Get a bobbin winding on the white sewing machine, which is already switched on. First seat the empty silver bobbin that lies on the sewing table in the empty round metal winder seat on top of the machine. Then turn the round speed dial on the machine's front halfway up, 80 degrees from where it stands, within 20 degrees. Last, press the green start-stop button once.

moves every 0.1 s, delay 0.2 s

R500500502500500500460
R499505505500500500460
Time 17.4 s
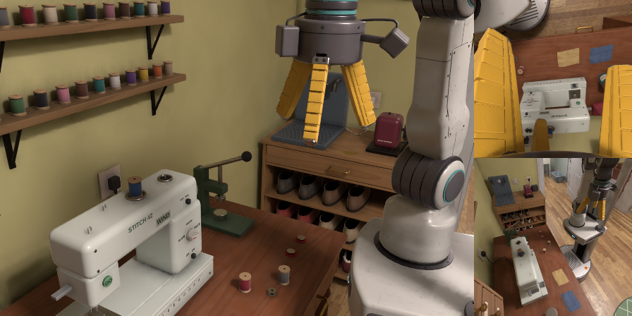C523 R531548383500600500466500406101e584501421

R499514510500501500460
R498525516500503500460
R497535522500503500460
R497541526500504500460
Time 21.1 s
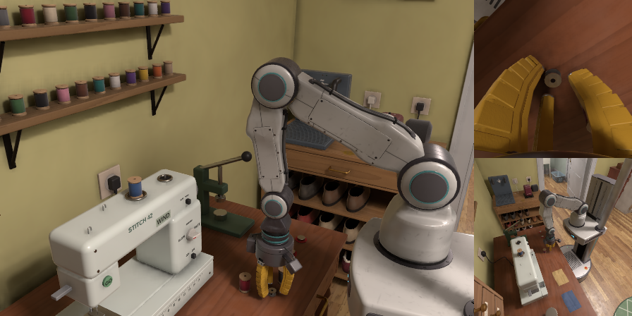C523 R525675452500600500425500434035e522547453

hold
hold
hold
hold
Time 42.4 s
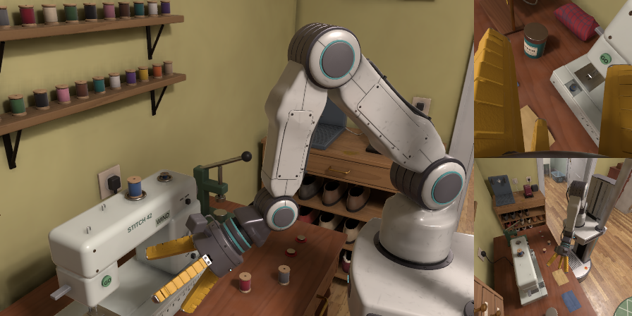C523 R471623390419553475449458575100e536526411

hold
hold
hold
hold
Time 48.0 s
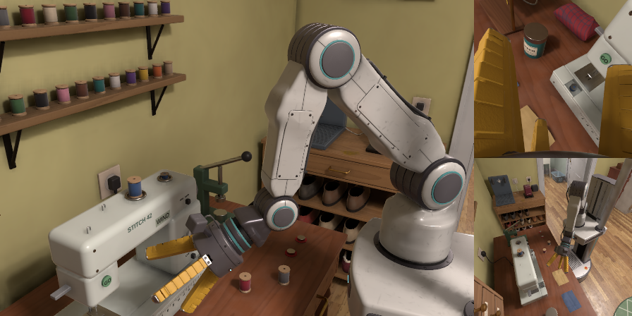C523 R471623390419553475449458575100e536526411

hold
hold
hold
hold
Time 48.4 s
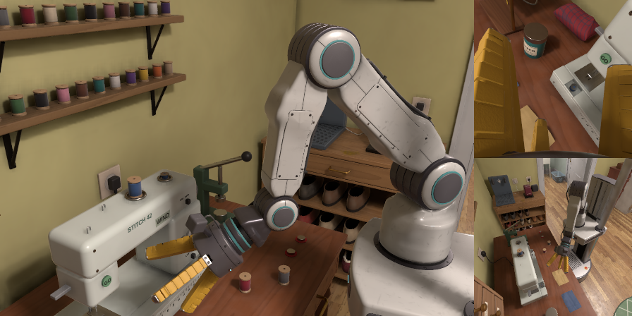C523 R471623390419553475449458575100e536526411

hold
hold
hold
hold
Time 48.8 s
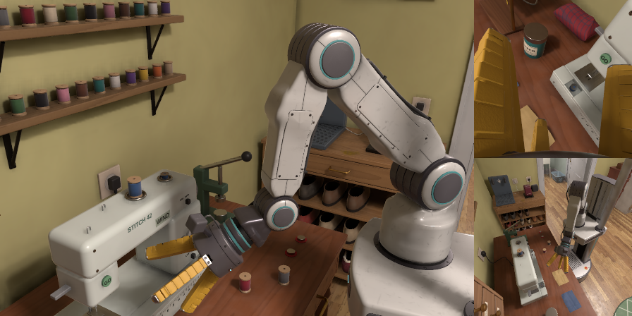C523 R471623390419553475449458575100e536526411

hold
hold
hold
hold
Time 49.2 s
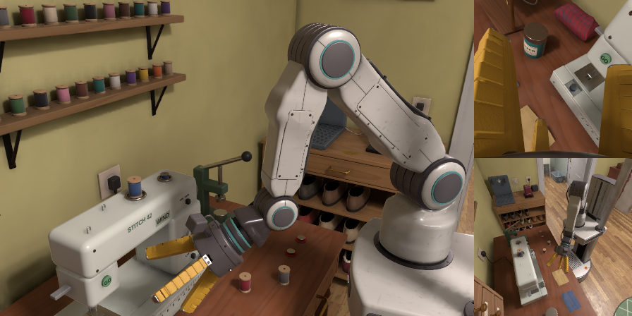C523 R471623390419553475449458575100e536526411

hold
hold
hold
hold
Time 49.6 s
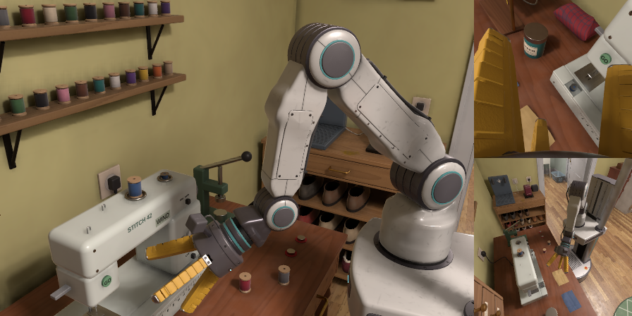C523 R471623390419553475449458575100e536526411

hold
hold
hold
hold
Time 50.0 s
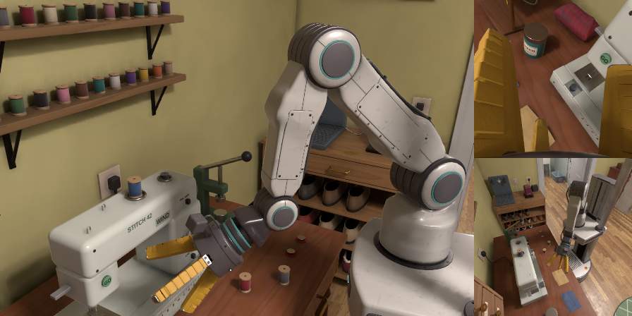C523 R471623390419553475449458575100e536526411

hold
hold
hold
hold
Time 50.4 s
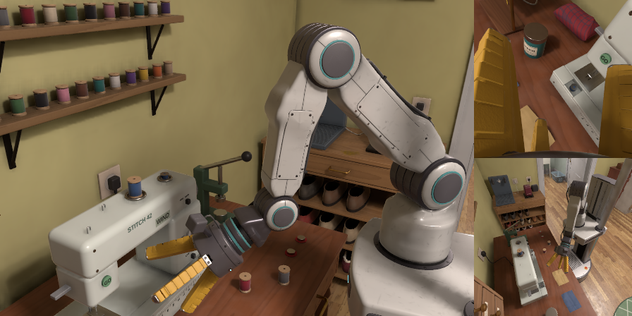C523 R471623390419553475449458575100e536526411

hold
hold
hold
hold
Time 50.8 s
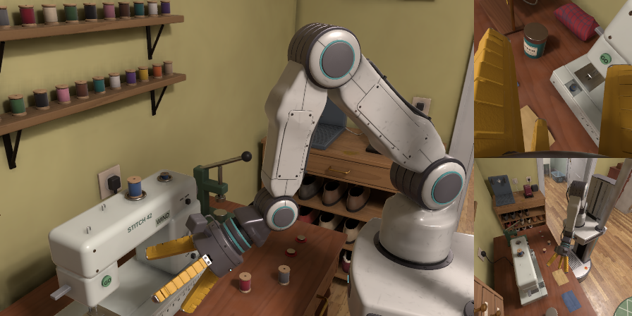C523 R471623390419553475449458575100e536526411

hold
hold
hold
hold
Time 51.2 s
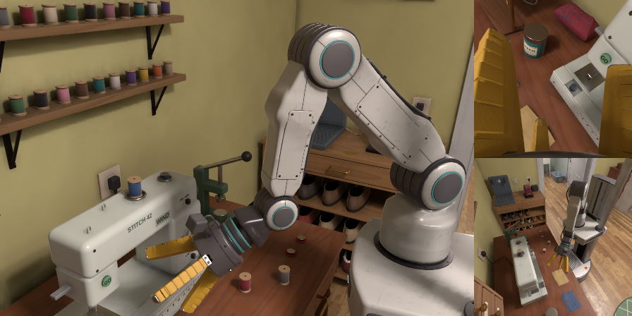C523 R471623390419553475449458575100e536526411

hold
hold
hold
hold
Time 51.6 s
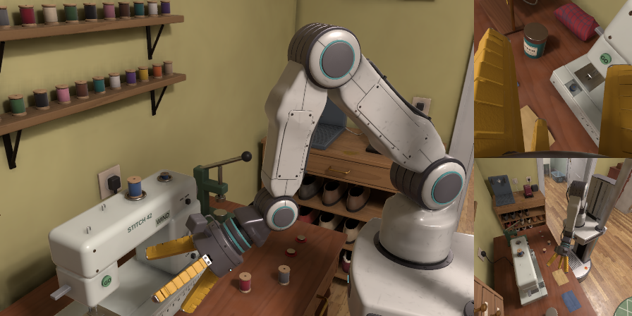C523 R471623390419553475449458575100e536526411

done
